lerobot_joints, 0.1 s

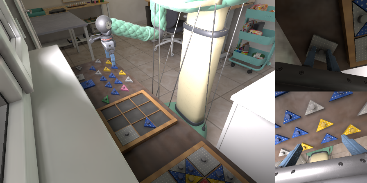R joints -13 9 -17 129 5 -114 20, 429 -151 73, 0 0 -100, 0 -100 0, 110. L joints -15 95 -44 91 99 -31 -30, 362 852 21, 0 0 -100, -41 -91 0, 28. Torso joints 853. Base. Camera 636 751 502, -30 -74 -60, -90 42 -7
{"right_j1.pos": -13.1, "right_j2.pos": 8.9, "right_j3.pos": -16.6, "right_j4.pos": 129.3, "right_j5.pos": 5.2, "right_j6.pos": -113.9, "right_j7.pos": 20.4, "right_grip.pos": 100, "left_j1.pos": -14.9, "left_j2.pos": 95.5, "left_j3.pos": -44.4, "left_j4.pos": 90.7, "left_j5.pos": 98.9, "left_j6.pos": -30.6, "left_j7.pos": -29.9, "left_grip.pos": 26, "t1.pos": 852.6, "forward.pos": 0.0, "left.pos": 0.0, "turn_left.pos": 0.0}

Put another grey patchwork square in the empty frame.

{"right_j1.pos": -13.1, "right_j2.pos": 8.9, "right_j3.pos": -16.7, "right_j4.pos": 129.3, "right_j5.pos": 5.1, "right_j6.pos": -114.0, "right_j7.pos": 20.4, "right_grip.pos": 100, "left_j1.pos": -14.9, "left_j2.pos": 95.4, "left_j3.pos": -44.4, "left_j4.pos": 90.6, "left_j5.pos": 99.1, "left_j6.pos": -30.6, "left_j7.pos": -30.1, "left_grip.pos": 0, "t1.pos": 852.5, "forward.pos": 0.0, "left.pos": 0.1, "turn_left.pos": 0.0}
